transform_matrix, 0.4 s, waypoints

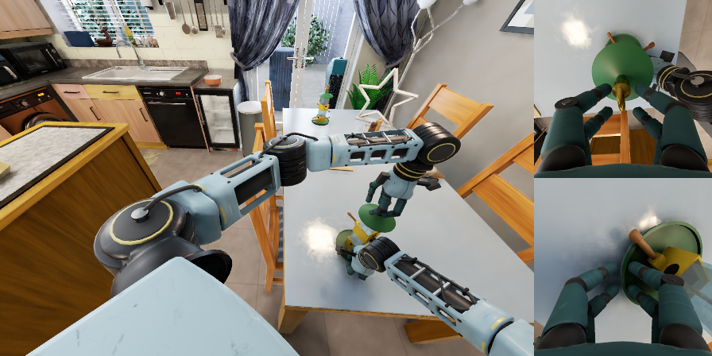R 515 46 21, 26 13 -96, 86 42 29, 13, tips 19 -14 131, 19 15 131, -19 14 131, -19 -14 131. L 567 91 265, -4 7 -100, -79 -61 -1, 29, tips 19 23 131, 19 -23 131, -19 -23 131, -19 22 131. Base. Head 49 43. Camera 106 62 688, 48 55 -69, 75 -66 0
right matrix: -0.435 0.862 0.261 0.515 0.900 0.416 0.126 0.046 0.000 0.290 -0.957 0.021; gripper: 0.013; thumb: 0.019 -0.014 0.131; index: 0.019 0.015 0.131; middle: -0.019 0.014 0.131; ring: -0.019 -0.014 0.131
left matrix: 0.611 -0.791 -0.039 0.567 -0.788 -0.612 0.065 0.091 -0.075 -0.009 -0.997 0.265; gripper: 0.029; thumb: 0.019 0.023 0.131; index: 0.019 -0.023 0.131; middle: -0.019 -0.023 0.131; ring: -0.019 0.022 0.131
base: 0.000 0.000 0.000
head: 0.850 0.756

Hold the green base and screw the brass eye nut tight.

right matrix: -0.438 0.864 0.248 0.515 0.899 0.419 0.128 0.046 0.007 0.279 -0.960 0.015; gripper: 0.012; thumb: 0.019 -0.014 0.132; index: 0.019 0.014 0.131; middle: -0.019 0.023 0.134
left matrix: 0.985 0.150 -0.079 0.562 0.150 -0.989 -0.012 0.074 -0.080 0.000 -0.997 0.265; thumb: 0.019 0.024 0.131; middle: -0.019 -0.022 0.131
